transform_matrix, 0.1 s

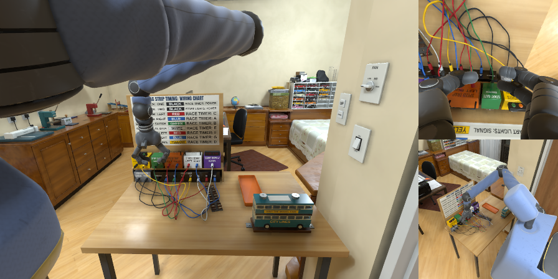R 732 -189 169, 21 -1 -98, 6 100 0, 37, tips 0 -31 159, 15 29 160, -15 29 160. Base. Camera -121 -425 556, 95 -4 -31, -5 -100 -2
matrix: -0.976 0.065 0.209 0.732 0.064 0.998 -0.009 -0.189 -0.209 0.005 -0.978 0.169; gripper: 0.037; thumb: 0.000 -0.031 0.159; index: 0.015 0.029 0.160; middle: -0.015 0.029 0.160
base: 0.000 0.000 0.000

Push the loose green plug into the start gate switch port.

matrix: -0.930 0.082 0.357 0.714 0.078 0.997 -0.025 -0.229 -0.358 0.005 -0.934 0.195; gripper: 0.040; thumb: 0.000 -0.032 0.159; index: 0.015 0.031 0.160; middle: -0.015 0.030 0.160
